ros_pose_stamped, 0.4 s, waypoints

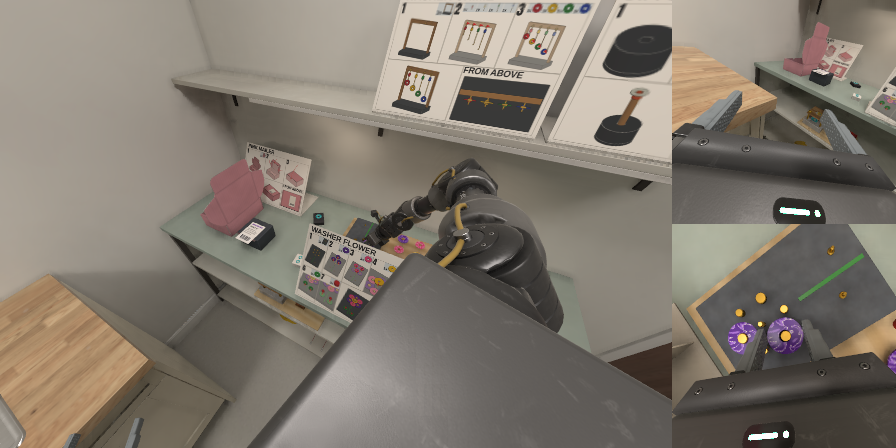R 433 -644 56, 47 -6 -88, -13 -99 0, 49. L 489 256 162, 82 -58 -7, -58 -81 -5, 110. Base. Head -48 45. Camera 105 -61 823, 47 -53 -71, -74 -67 0
right_pose: {position: {x: 0.4335, y: -0.6442, z: 0.0564}, orientation: {x: 0.967, y: -0.065, z: 0.245, w: 0.016}}
right_gripper: {position: 0.0492}
left_pose: {position: {x: 0.4890, y: 0.2557, z: 0.1620}, orientation: {x: 0.692, y: -0.238, z: 0.655, w: 0.190}}
left_gripper: {position: 0.1100}
base: {forward: 0.0000, left: 0.0000, turn_left: 0.000}
head: {pan: -0.837, tilt: 0.785}

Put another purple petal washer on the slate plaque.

right_pose: {position: {x: 0.4331, y: -0.6442, z: 0.0513}, orientation: {x: 0.967, y: -0.065, z: 0.245, w: 0.016}}
right_gripper: {position: 0.0428}
left_pose: {position: {x: 0.4890, y: 0.2558, z: 0.1620}, orientation: {x: 0.692, y: -0.238, z: 0.655, w: 0.190}}
base: {forward: 0.0001, left: 0.0000, turn_left: 0.000}
